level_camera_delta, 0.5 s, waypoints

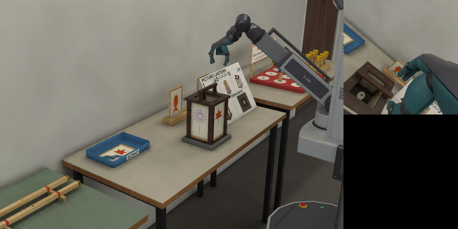R 227 615 2141, 0 100 1, -81 0 59, 55, tips 15 13 122, 24 83 123, 6 82 123, -8 31 78, -18 32 70. Base. Camera 1820, 0 38 92, 100 0 0

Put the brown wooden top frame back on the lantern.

done
